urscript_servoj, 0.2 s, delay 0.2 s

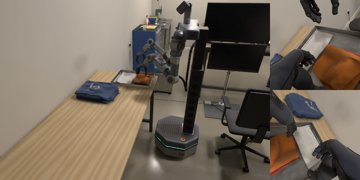R joints -25 22 22 107 12 -96 -30, 476 -97 183, 0 0 -100, 81 59 0, 40, tips 15 19 124, 21 74 125, 4 75 125, -13 75 122, -27 77 110. L joints 51 9 -77 112 4 -77 8, 422 62 117, 0 0 -100, -93 37 0, 74, tips 15 -2 124, 21 -91 125, 4 -91 125, -12 -92 122, -27 -91 108. Torso joints 680. Base. Camera 0 1827 927, 24 -84 -48, -96 -27 -1
servoj([-0.4293, 0.3796, 0.3869, 1.8662, 0.2115, -1.6674, -0.5223]) # right
rq_move(148) # right
set_thumb([0.015, 0.019, 0.124]) # right
set_index([0.021, 0.074, 0.125]) # right
set_middle([0.004, 0.075, 0.125]) # right
set_ring([-0.013, 0.075, 0.122]) # right
set_little([-0.027, 0.077, 0.110]) # right
servoj([0.8837, 0.1569, -1.3463, 1.9616, 0.0720, -1.3475, 0.1424]) # left
rq_move(58) # left
set_thumb([0.015, -0.002, 0.124]) # left
set_index([0.021, -0.091, 0.125]) # left
set_middle([0.004, -0.091, 0.125]) # left
set_ring([-0.012, -0.092, 0.122]) # left
set_little([-0.027, -0.091, 0.108]) # left
set_torso([0.680])
set_base([0.000, 0.000, 0.0000])

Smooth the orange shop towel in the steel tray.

servoj([0.8547, 0.0882, -1.3550, 1.8520, -0.0607, -1.2303, 0.2352]) # left
rq_move(59) # left
set_little([-0.027, -0.093, 0.108]) # left
set_base([0.000, 0.000, 0.0001])
